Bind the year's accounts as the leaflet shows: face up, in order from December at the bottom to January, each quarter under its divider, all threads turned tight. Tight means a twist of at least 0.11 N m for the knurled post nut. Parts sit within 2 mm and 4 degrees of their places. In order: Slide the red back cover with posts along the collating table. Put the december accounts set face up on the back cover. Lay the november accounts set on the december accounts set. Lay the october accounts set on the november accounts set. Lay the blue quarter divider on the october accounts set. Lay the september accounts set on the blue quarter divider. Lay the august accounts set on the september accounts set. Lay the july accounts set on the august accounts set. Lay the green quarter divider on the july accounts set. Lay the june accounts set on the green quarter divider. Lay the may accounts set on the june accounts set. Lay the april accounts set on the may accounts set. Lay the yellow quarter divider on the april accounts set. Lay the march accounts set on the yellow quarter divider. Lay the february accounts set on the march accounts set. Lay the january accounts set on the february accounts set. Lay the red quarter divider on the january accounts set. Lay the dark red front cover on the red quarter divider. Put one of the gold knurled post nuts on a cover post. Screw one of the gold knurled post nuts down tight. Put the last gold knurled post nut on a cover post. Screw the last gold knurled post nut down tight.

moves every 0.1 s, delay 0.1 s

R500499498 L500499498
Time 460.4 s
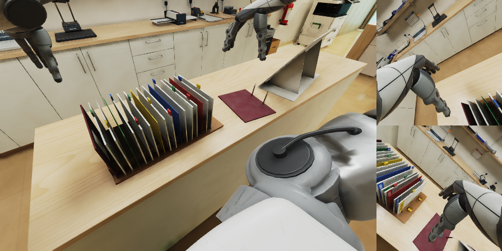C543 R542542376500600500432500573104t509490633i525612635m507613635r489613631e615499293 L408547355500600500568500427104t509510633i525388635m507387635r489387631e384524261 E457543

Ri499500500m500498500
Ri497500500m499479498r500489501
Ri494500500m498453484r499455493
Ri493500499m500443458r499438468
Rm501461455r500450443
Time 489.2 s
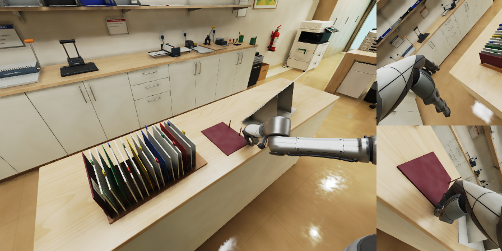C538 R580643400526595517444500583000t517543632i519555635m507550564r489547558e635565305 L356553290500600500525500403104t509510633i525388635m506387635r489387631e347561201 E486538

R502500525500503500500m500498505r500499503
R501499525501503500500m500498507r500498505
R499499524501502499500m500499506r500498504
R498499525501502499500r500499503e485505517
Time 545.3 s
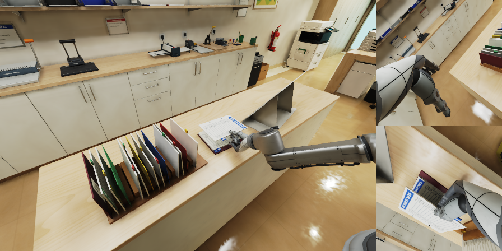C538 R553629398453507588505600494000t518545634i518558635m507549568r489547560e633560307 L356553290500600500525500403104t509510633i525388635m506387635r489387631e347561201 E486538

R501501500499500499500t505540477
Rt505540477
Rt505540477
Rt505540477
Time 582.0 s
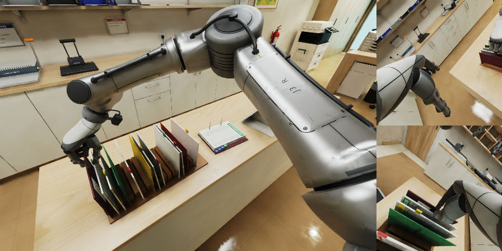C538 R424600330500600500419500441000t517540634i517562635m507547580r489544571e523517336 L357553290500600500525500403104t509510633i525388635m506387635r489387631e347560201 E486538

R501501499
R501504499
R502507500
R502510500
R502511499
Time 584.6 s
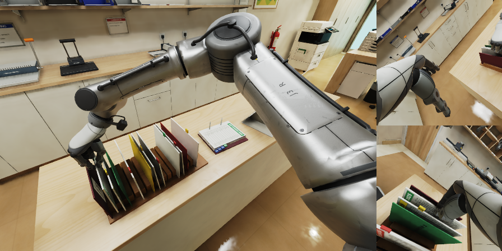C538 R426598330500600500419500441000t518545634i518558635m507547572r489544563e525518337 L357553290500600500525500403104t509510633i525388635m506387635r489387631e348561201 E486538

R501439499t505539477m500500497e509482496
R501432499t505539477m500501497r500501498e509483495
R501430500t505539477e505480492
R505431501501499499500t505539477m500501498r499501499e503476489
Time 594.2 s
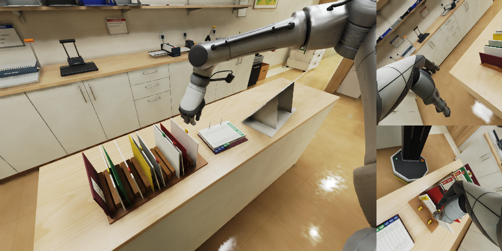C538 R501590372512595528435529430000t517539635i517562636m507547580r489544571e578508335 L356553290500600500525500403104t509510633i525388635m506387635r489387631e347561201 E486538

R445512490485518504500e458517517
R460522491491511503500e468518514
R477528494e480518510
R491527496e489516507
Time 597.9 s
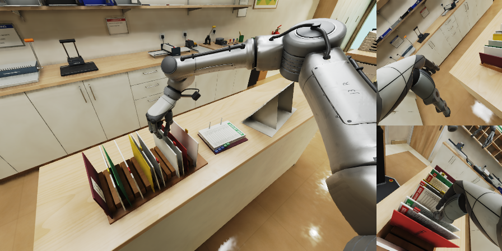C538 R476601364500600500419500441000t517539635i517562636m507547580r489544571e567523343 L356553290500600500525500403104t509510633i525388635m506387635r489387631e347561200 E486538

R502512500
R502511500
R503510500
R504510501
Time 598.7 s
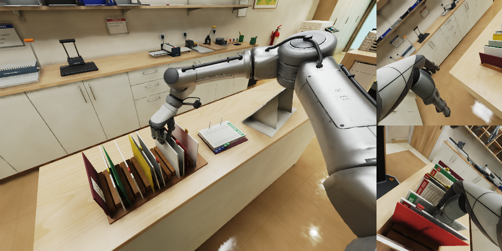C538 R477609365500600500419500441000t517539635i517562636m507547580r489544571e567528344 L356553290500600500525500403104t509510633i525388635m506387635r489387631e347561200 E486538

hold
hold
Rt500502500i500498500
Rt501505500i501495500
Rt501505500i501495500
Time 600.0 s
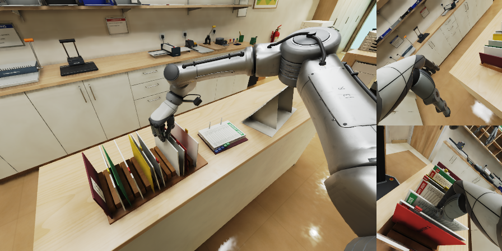C538 R477603364500600500419500441000t518544634i518557635m507547574r489544566e568524343 L356553290500600500525500403104t509510633i525388635m506387635r489387631e347561200 E486538

R501441499t505541476m500500497r500501497e504482494
R501432499t505541476m500500497r500501497
R502428499t505541476m500500497r500501497
R503428499501499499500t505541476m500500497r500501498e496474490
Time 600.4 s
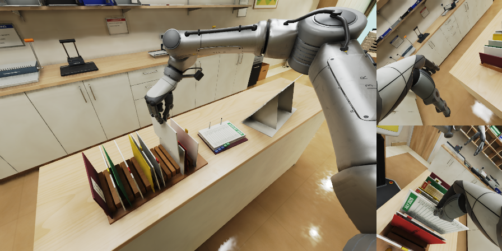C538 R477576365500600501419500441000t518544634i518557635m507547570r489545562e570515339 L356553290500600500525500403104t509510633i525388635m506387635r489387631e347561200 E486538

R512434503507495498500t505541476m500501498e498471487
R524444506513491497500t505541476m500501498r500502499e505473486
R540470511518486495500t505541476e518482487
R551497515523483494500t505541476e530492488
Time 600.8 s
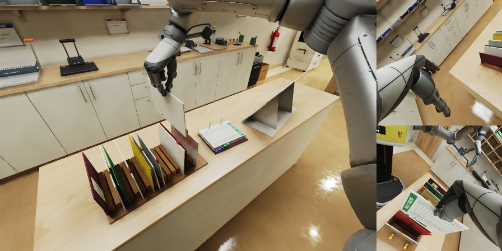C538 R486555368502598517427514433000t518544634i518557635m507549568r489547560e575504334 L357553290500600500525500403104t509510633i525388635m506387635r489387631e348561201 E486538

R555517517525482494500t505541476e538500488
R555523517526481494500t505541476e541504487
R554525516526481493500t505541476e543507485
R553525516526481493500t505541476e545511483
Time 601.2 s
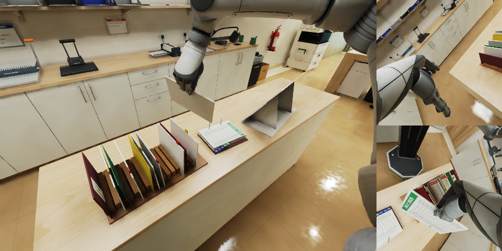C538 R508563377501585552448545427000t518544634i518557635m507549567r489547560e592505327 L356553290500600500525500403104t509510633i525388635m506387635r489387631e347561200 E486538

R553526516526481494500t505541476e546515481
R554527516527481494500t505541476e548519478
R554530515527481494500t505541476e548524476
R552533515526481494500t505541476e546527474
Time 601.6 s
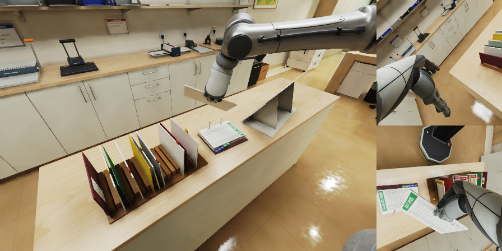C538 R529573386489561579472574439000t518544634i518557635m507549567r489547560e612512318 L356553290500600500525500403104t509510633i525388635m506387635r489387631e347561201 E486538

R549538514526481494500t505541476e543530473
R547542512527481494500t505540476i509459473e541533471
R543546509527481494500t505540476
R540551507526481494500t505540476
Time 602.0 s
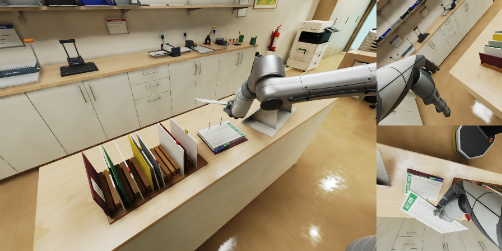C538 R547588393471531591492594466000t518545634i518558635m507549567r489547560e629525307 L356553290500600500525500403104t509510633i525388635m506387635r489387631e347561201 E486538

R535558504524483495500t505540477
R529563501520485496500t505540477
R521562496513489497500t505540477
R514555494506494499500t505540477
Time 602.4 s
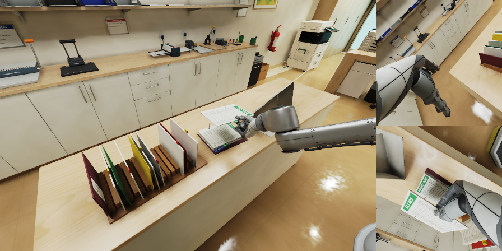C538 R557611394454509588503600492000t518545634i518558635m507549567r489547560e636541302 L356553290500600500525500403104t509510633i525388635m506387635r489387631e346561201 E486538

R508538494503498500500t505540477
R504522496t505540477
R501510497t505540477
R500504498t505540477
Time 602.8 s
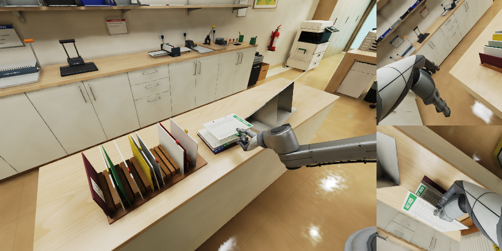C538 R560623393453507588504600494000t518545634i518558635m507549567r489547560e637550302 L356553290500600500525500403104t509510633i525388635m506387635r489387631e347561201 E486538

R501501499t505540477
Rt505540477
Rt505540477
Rt505540477
Rt505540477
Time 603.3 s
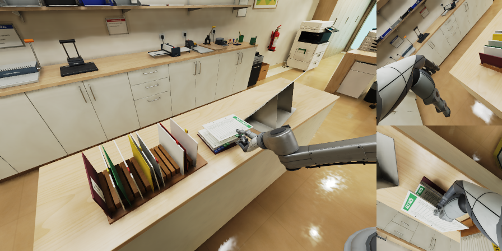C538 R560623393453507588504600494000t518545634i518558635m507549567r489547560e637550302 L356553290500600500525500403104t509510633i525388635m506387635r489387631e347561201 E486538

Rt505540477
R499499499t505540477
R499498499t505540477
Rt505540477
Rt505540477
Rt505540477
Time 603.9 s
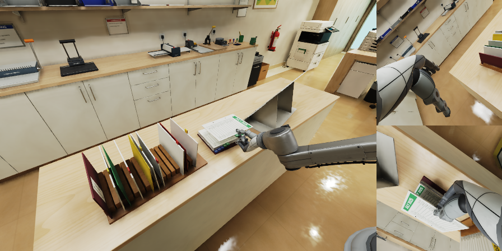C538 R559623393453507588504600494000t518545634i518558635m507549567r489547560e637550302 L356553290500600500525500403104t509510633i525388635m506387635r489387631e347561201 E486538

Rt505540477
R498500502t505540477
R495501508500500501500t505540477
R493502513t505540477
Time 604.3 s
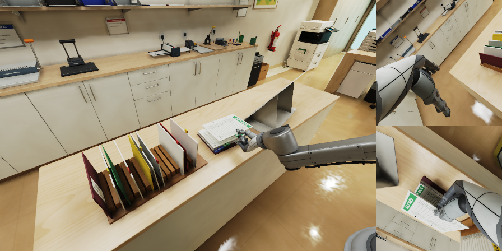C538 R559623394453507588503600494000t518545634i518558635m507549567r489547560e636551304 L356553290500600500525500403104t509510633i525388635m506387635r489387631e347561201 E486538

R492503514499500501500t505540477
R494503511t505540477
R496502505t505540477
R499504500t505540477
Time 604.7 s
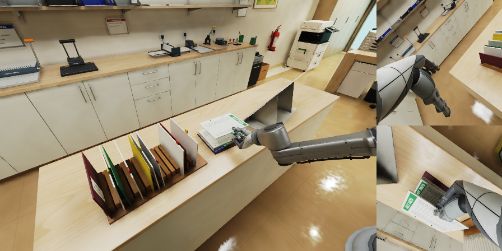C538 R556625399453507588502600493000t518545634i518558635m507549567r489547560e633552307 L356553290500600500525500403104t509510633i525388635m506387635r489387631e347561200 E486538

R501506498t505540477
R501507499499501500500t505540477
R501506499498500499500t505540477
R500504499t505540477
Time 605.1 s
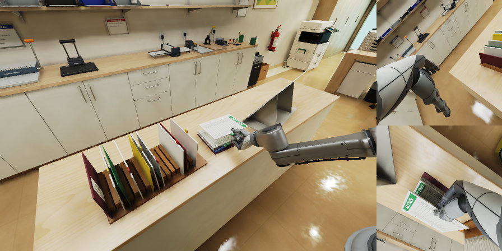C538 R556628399453508588503600492000t518545634i518558635m507549567r489547560e633554308 L356553290500600500525500403104t509510633i525388635m506387635r489387631e347561201 E486538

R499503498t505540477
R499502499t505540477
R500502500t505539477
R501501501t505539477
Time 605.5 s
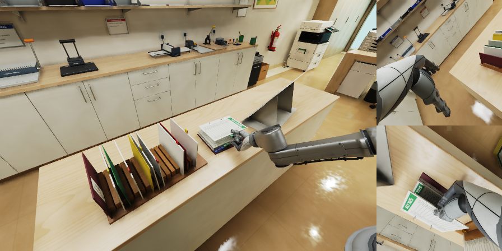C538 R556629399453510588503600491000t518545634i518558635m507549567r489547560e632555309 L356553290500600500525500403104t509510633i525388635m506387635r489387631e347561201 E486538

R501500500499500500500t505539477
Rt505539477
Rt505539477
Rt505539477
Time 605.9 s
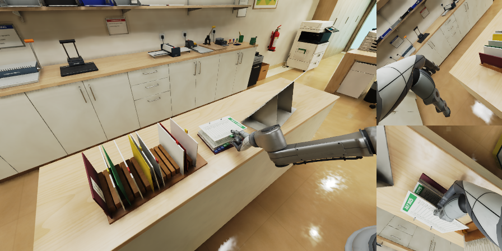C538 R556630399453511588503599490000t518545634i518558635m507549567r489547560e632554309 L356553290500600500525500403104t509510633i525388635m506387635r489387631e347561201 E486538

Rt505539477i509458472
Rt505539477
R500501500498500498500t502521491i504477489
R500504500495500496500t500501500i500499500
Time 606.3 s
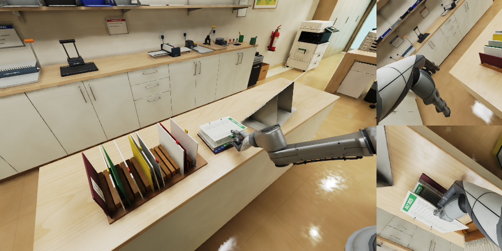C538 R556630399453511587504599490000t518544634i518557635m507549567r489547560e632553310 L356553290500600500525500403104t509510633i525388635m506387635r489387631e347561201 E486538

R499506500492500495500t500500499i500501500
R499508500491500494500t500500499i500501500
R500507499491500494500i500500499
R502505496492500495500t500499500i500500499
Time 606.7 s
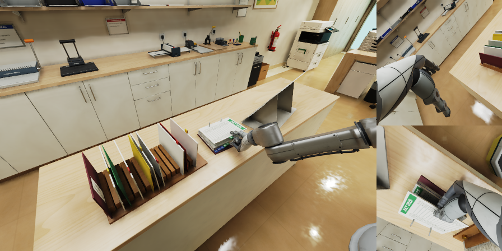C538 R556634399454525585512597478000t517542634i518560636m507549567r489547560e627547315 L356553290500600500525500403104t509510633i525388635m506387635r489387631e347561201 E486538

R504503493492500496500t500498500i500502499
R505502491492500496500
R506501490494500497500
R506500489496500498500i499500500
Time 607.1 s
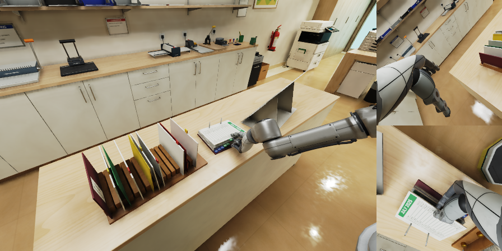C538 R557636396455536582517593468000t517540634i518563635m507549567r489547560e625541316 L356553290500600500525500403104t509510633i525388635m506387635r489387631e347561201 E486538

R507496486
R509490480i500499500m500500502r500498504
R501479478500501500500t500499501m500499508r500499505
R484465480499502500500m500499505r500499506
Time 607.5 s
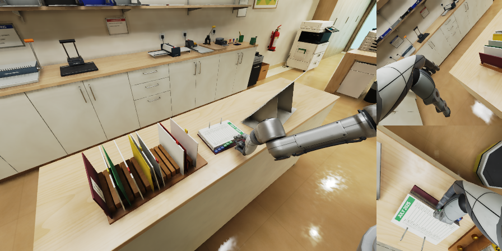C538 R560632389456538581518593467000t517540634i518562635m507548570r489546564e628537311 L356553290500600500525500403104t509510633i525388635m506387635r489387631e347561200 E486538

R467454487496505501500m500499508r500499506e487471506
R455448493492510502500m500500506e476465516
R449448496488514503500m500500505r500498504
R446451495485517503500i499500501r500499502
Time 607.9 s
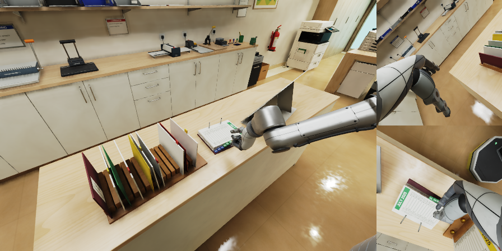C538 R544612385465545582510589456000t517539634i518561635m507547579r489544570e621524315 L356553290500600500525500403104t509510633i525388635m506387635r489387631e347560201 E486538

R445454491483519503500m500500501
R442459487482520503500
R440466484482520504500e442469525
R437472481483520504500e440474523
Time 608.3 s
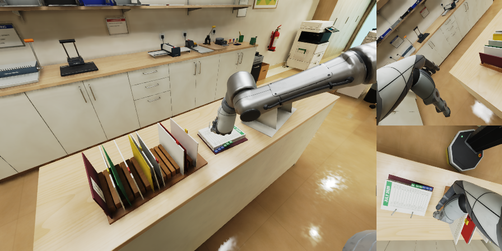C538 R522597380484563576491576435000t517539634i517562636m507547580r489544571e601510325 L356553290500600500525500403104t509510633i525388635m506387635r489387631e347561201 E486538

R437478477483521504500e440480520
R437484475482521504500e442488518
R438489473482520504500e444494516
R438493471482520505500e446499515
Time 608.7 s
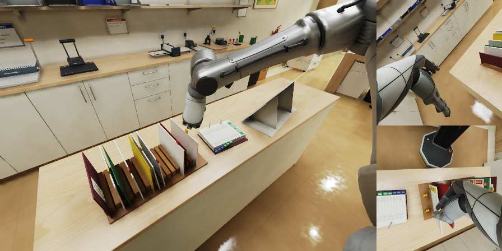C538 R500590371500578563470560426000t517539634i517562636m507547580r489544571e578503332 L356553290500600500525500403104t509510633i525388635m506387635r489387631e347560201 E486538

R439496471483520505500e448503513
R440497471483520505500e450506511
R440498471483520505500e451509509
R440498471483520505500e453512507
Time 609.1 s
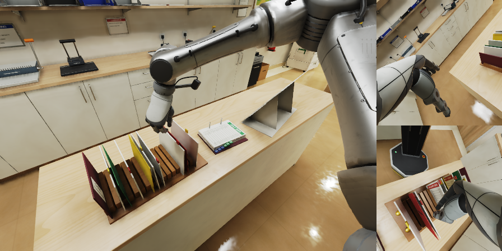C538 R472590357511592538442537427000t517539634i517562636m507547580r489544571e557505336 L357553290500600500525500403104t509510633i525388635m506387635r489387631e347561201 E486538

R440499470483519505500e454513505
R440499470484518505500e454513503
R440502470487515504500e453514500
R443509470491511503500e452515498
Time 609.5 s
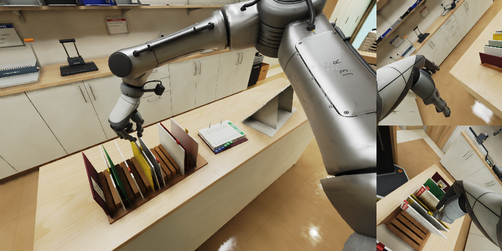C538 R450590345513598516425520437000t517539634i517562636m507547580r489544571e539509337 L357553290500600500525500403104t509510633i525388635m506387635r489387631e347561200 E486538

R454518475495506503500e459517498
R471526484498503502500e471519500
R487529492e483519502
R496525497e490516503
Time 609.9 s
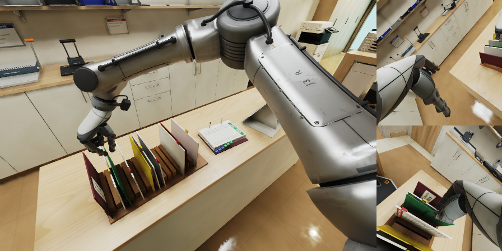C538 R433600337513599508420515442000t517539634i517562636m507547580r489544571e526515336 L357553290500600500525500403104t509510633i525388635m506387635r489387631e348560201 E486538

R500518499e494511502
R501511498
R499505497500500501500i500502500
R498505497
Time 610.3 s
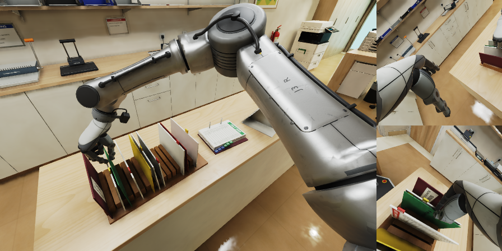C538 R432604336511599508420514442000t517539634i518557634m507547580r489544571e525517337 L357553290500600500525500403104t509510633i525388635m506387635r489387631e347560201 E486538

R498504496i499506501
R497503495i499509503
R496503495i498510503
R496503495i498511503
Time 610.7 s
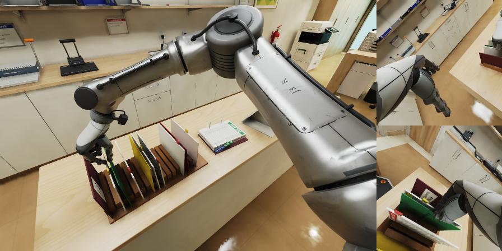C538 R430604335511599508420514442000t517539635i518557634m507547580r489544571e523517336 L357553290500600500525500403104t509510633i525388635m506387635r489387631e347560201 E486538

R498502496i498511503
R499500497i498512503
R500497498i498512503
R501492498
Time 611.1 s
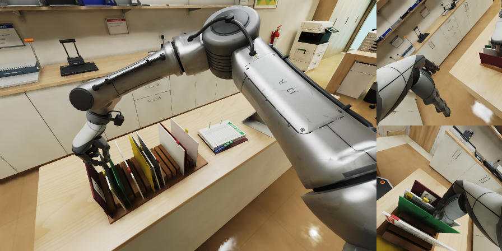C538 R429604334511599508420514442000t517539635i517565636m507547580r489544571e522517336 L357553290500600500525500403104t509510633i525388635m506387635r489387631e347560201 E486538

R505487501498500503500i500497500
R512488506494500508500i501494499e525508511
R515492508493500510500i501494499
R511496506495500507500
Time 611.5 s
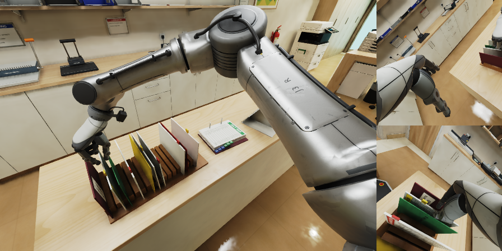C538 R432600336503600502419503441000t517539635i517563636m507547580r489544571e531519339 L357553290500600500525500403104t509510633i525388635m506387635r489387631e348560201 E486538

R505498502498500503500
hold
R500499498
hold
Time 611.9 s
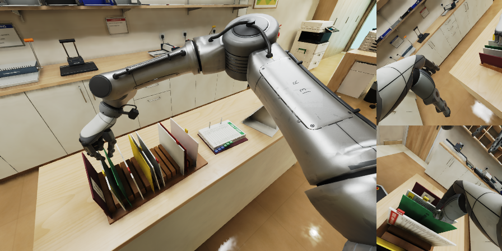C538 R433600336500600500419500441000t517539635i517562636m507547580r489544571e533520340 L357553290500600500525500403104t509510633i525388635m506387635r489387631e348561201 E486538

hold
hold
hold
R502499499
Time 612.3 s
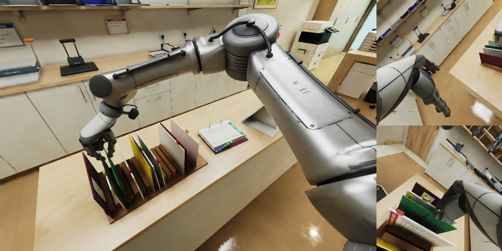C538 R433600336500600500419500441000t517539635i517562636m507547580r489544571e533520340 L357553290500600500525500403104t509510633i525388635m506387635r489387631e347560200 E486538

hold
hold
hold
R502502500
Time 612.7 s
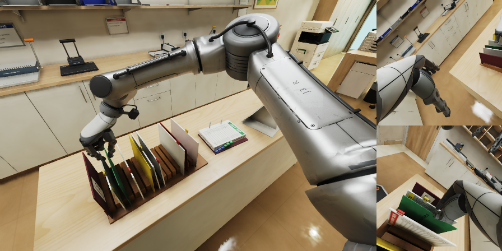C538 R433600336500600500419500441000t517539635i517562636m507547580r489544571e533520340 L357553290500600500525500403104t509510633i525388635m506387635r489387631e347560201 E486538

R502504500
R502507499
R502509499
R502512499
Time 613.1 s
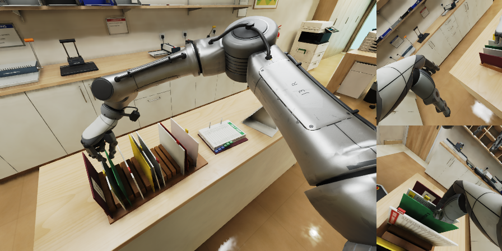C538 R433603336500600500419500441000t517539635i517562636m507547580r489544571e533522341 L357553290500600500525500403104t509510633i525388635m506387635r489387631e347560201 E486538

R502512499
R503511500
R504509501
R505507501
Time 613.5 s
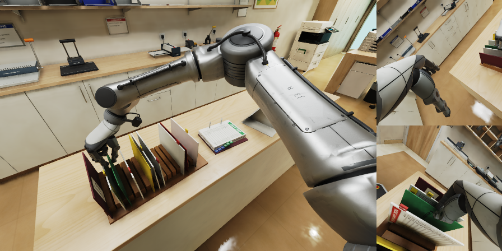C538 R434608337500600500419500441000t517539635i517562636m507547580r489544571e533525342 L357553290500600500525500403104t509510633i525388635m506387635r489387631e347560201 E486538

R504504501e499504501
Re498501500
R502500499
hold
